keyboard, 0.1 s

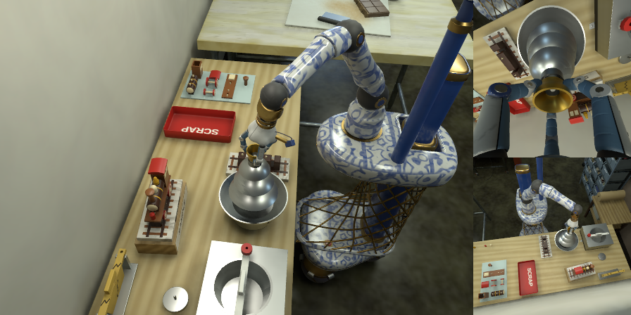R 55 878 809, -16 98 7, -84 -10 -54, 39, tips 0 -26 143, 22 14 143, -27 14 145. Base. Camera 1212, 0 74 67, 100 1 0

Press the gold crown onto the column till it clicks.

> x15
